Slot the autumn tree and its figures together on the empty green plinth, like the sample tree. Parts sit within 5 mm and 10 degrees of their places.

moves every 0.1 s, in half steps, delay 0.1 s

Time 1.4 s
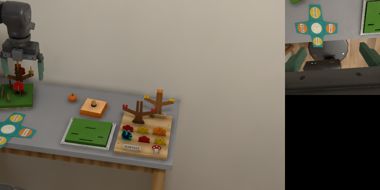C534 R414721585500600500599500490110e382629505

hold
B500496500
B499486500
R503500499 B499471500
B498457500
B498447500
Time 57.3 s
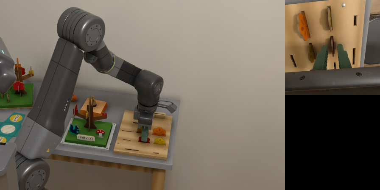C534 R521773574499600500487500401020e470647536

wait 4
R496498498
hold
hold
hold
R498498499501500498480
hold
hold
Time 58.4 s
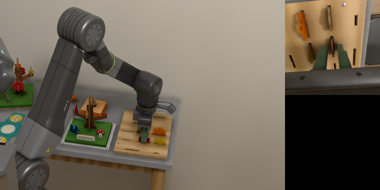C534 R521773574500600500488500401019e469647536

hold
hold
hold
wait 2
R498484499
R498470499
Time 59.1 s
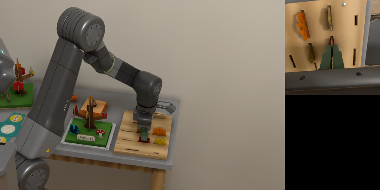C534 R521773574500600500488500401002e469647536

R498454499
R496444500500494500500
R480430503500464500500
R464420509500432500500
R444422516500414500500
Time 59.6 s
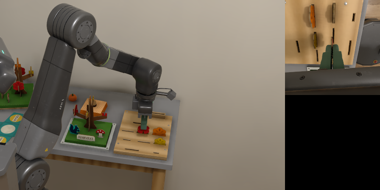C534 R517756575500600501513500401002e461640527

R430432522500410500500
R421444527500412500500
R417452527500412500500
R411464529499410502500
R409476528499412502500
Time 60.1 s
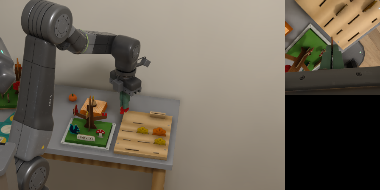C534 R496742582500600500582500443002e448634520

R422502525500420500500
R441522519500432500500
R468534510500460500500
R487530503500486500500
R498518499
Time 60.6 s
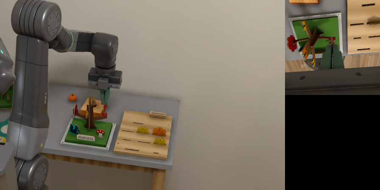C534 R483747586500600500599500488002e444635522

hold
hold
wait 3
R501500498
hold
hold
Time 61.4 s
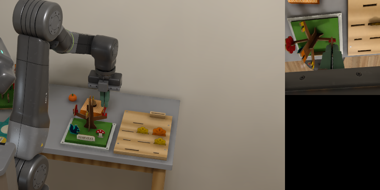C534 R484748586500600500599500488002e444635523

hold
R498502499
R498506499
R500510500
R501510498
R499510497
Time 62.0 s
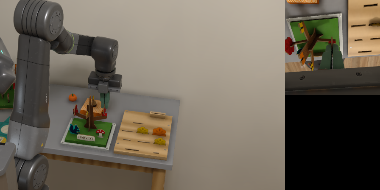C534 R484750586500600500599500488002e444635524

R498510499
R498510499
R499510497
R499512497
R498512499
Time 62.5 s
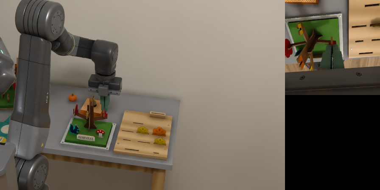C534 R484752586500600500599500488002e445636525

R498512499
R498512499
R499512497
hold
hold
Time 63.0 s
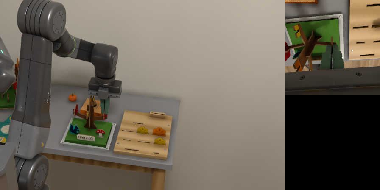C534 R484755586500600500599500488002e445636527

hold
R498498499
hold
hold
hold
R500500500500500500518
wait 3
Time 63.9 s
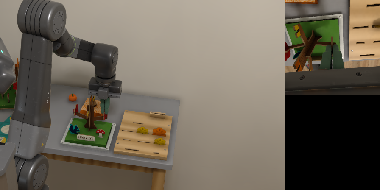C534 R484755586500600500599500488012e446637527

R499498497
hold
hold
hold
R498478499
R503458499502494501500
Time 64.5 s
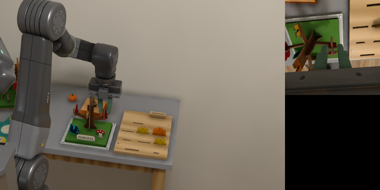C534 R484755586500600499599500488020e445636526

R526450498502466501500
R555456499500434500500
R577478499500418500500
R586506499500414500500
R588528500500414500500
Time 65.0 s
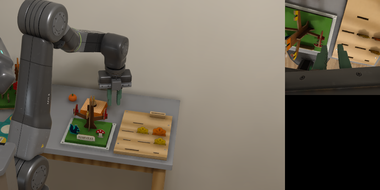C534 R496745586499600500594500535020e451637526

R583540500499414497500
R575552498501412498500
R564562499501412498500
R546572499501416498500
R528576499501422498500
